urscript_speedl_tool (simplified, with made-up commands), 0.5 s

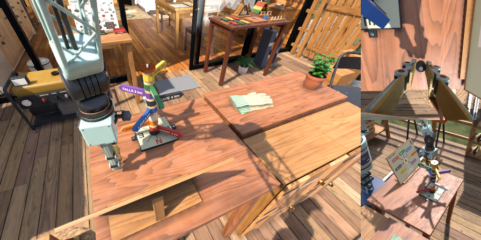R -223 552 371, 0 100 0, 25 1 -97, 26. Base. Camera 617, 2 68 74, 100 -3 0

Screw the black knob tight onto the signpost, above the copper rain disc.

speedl(in_tool([0.045, -0.045, -0.240, 0.00, 0.01, -0.90]), a=5)
rq_move(254)
set_base([0.000, 0.000, 0.000])
